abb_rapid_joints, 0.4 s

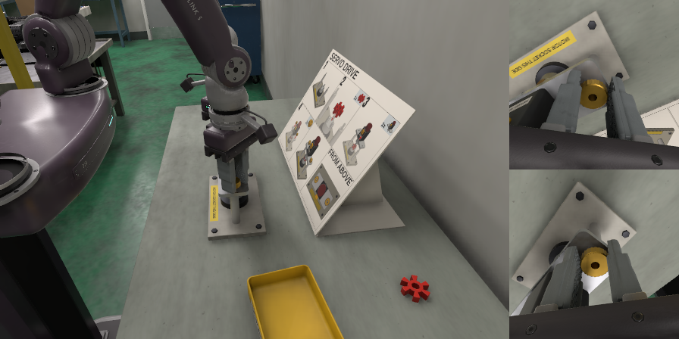R joints -22 22 30 102 -1 27 -116, 392 -58 121, -1 -1 -100, -66 -75 1, 29. L joints -16 24 24 110 0 23 -25, 385 95 120, -1 0 -100, 66 75 0, 29. Torso joints 781. Base. Camera 379 -579 489, 8 83 -55, 99 -12 -4
T_ROB_R: MoveAbsJ [-21.7,22.3,29.6,101.9,-0.5,26.6,-116.3], vmax, fine, tool0;
T_ROB_R: g_MoveTo 28.9;
T_ROB_L: MoveAbsJ [-16.2,23.6,24.2,109.8,-0.1,22.9,-25.1], vmax, fine, tool0;
T_ROB_L: g_MoveTo 28.9;
Set_torso [781.3];
Set_base [0.0,0.0,0.0];

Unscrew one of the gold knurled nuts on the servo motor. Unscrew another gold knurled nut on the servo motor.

T_ROB_R: MoveAbsJ [-21.5,21.6,30.1,102.5,0.1,26.1,-80.7], vmax, fine, tool0;
T_ROB_R: g_MoveTo 43.9;
T_ROB_L: MoveAbsJ [-15.9,24.0,24.2,108.9,-0.8,23.3,-61.0], vmax, fine, tool0;
T_ROB_L: g_MoveTo 43.9;
Set_base [0.2,-0.1,0.0];
